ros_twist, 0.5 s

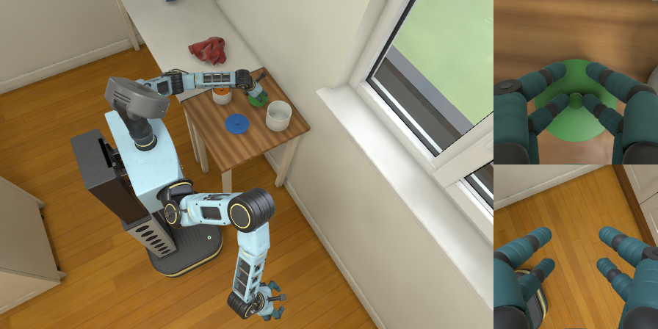R 225 -585 959, 49 -18 -85, -34 -94 1, 45, tips 19 -31 131, 19 30 131, -19 31 131, -19 -31 131. L 646 277 851, 53 8 -85, 15 -99 0, 18, tips 19 17 131, 19 -17 131, -19 -14 130, -19 15 130. Base. Camera 78 -566 2125, 23 37 -90, 89 -46 4

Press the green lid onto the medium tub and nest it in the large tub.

right_twist: {linear: {x: 0.000, y: 0.000, z: 0.000}, angular: {x: 0.00, y: 0.00, z: 0.00}}
right_gripper: {position: 0.045}
right_thumb: {thumb_x: 0.000, thumb_y: 0.000, thumb_z: 0.000}
right_index: {index_x: 0.000, index_y: 0.000, index_z: 0.000}
right_middle: {middle_x: 0.000, middle_y: 0.000, middle_z: 0.000}
right_ring: {ring_x: 0.000, ring_y: 0.000, ring_z: 0.000}
left_twist: {linear: {x: -0.143, y: 0.097, z: 0.131}, angular: {x: 0.00, y: 0.00, z: -0.07}}
left_gripper: {position: 0.018}
left_thumb: {thumb_x: 0.000, thumb_y: 0.000, thumb_z: 0.000}
left_index: {index_x: 0.000, index_y: 0.000, index_z: 0.000}
left_middle: {middle_x: 0.000, middle_y: 0.000, middle_z: 0.000}
left_ring: {ring_x: 0.000, ring_y: 0.000, ring_z: 0.000}
cmd_vel: {linear: {x: 0.000, y: 0.000}, angular: {z: 0.000}}
